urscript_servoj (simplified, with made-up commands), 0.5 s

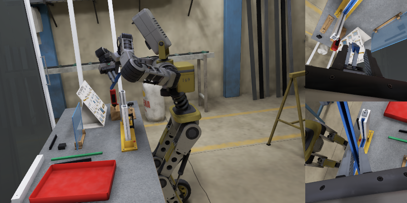R joints 95 33 -73 101 -51 82 -47, 353 -7 1102, -32 56 -77, 87 50 0, 13. L joints 114 45 -65 125 115 -85 29, 313 65 1169, 25 -44 -86, 86 50 0, 36. Torso joints 381. Base. Camera 282 1525 1436, -9 -95 -31, -99 12 -8
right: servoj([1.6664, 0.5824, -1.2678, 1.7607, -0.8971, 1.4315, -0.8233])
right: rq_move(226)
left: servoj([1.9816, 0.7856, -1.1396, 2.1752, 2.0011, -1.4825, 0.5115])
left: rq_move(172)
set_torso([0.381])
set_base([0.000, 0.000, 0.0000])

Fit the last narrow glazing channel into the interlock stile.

right: rq_move(255)
left: servoj([1.9773, 0.7827, -1.1386, 2.1718, 2.0008, -1.4815, 0.5019])
left: rq_move(249)
set_base([0.000, 0.000, -0.0001])
